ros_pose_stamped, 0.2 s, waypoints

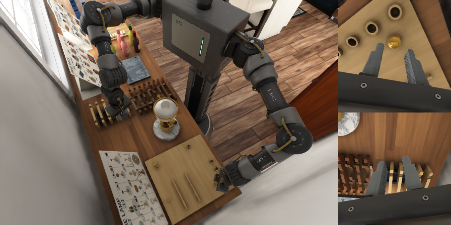R 560 -51 273, 0 0 -100, 100 -3 0, 27. L 437 519 69, 0 0 -100, 91 42 0, 36. Base. Camera 720 412 1079, -36 -33 -87, -68 74 0
right_pose: {position: {x: 0.5596, y: -0.0510, z: 0.2729}, orientation: {x: 0.717, y: 0.697, z: 0.000, w: 0.001}}
right_gripper: {position: 0.0275}
left_pose: {position: {x: 0.4370, y: 0.5187, z: 0.0687}, orientation: {x: -0.540, y: -0.842, z: -0.001, w: 0.001}}
left_gripper: {position: 0.0365}
base: {forward: 0.0000, left: 0.0000, turn_left: 0.000}

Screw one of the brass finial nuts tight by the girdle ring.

right_pose: {position: {x: 0.5598, y: -0.0510, z: 0.2728}, orientation: {x: 0.717, y: 0.697, z: 0.000, w: 0.001}}
left_pose: {position: {x: 0.4366, y: 0.5185, z: 0.0449}, orientation: {x: -0.540, y: -0.842, z: -0.001, w: 0.001}}
base: {forward: -0.0002, left: 0.0000, turn_left: 0.000}
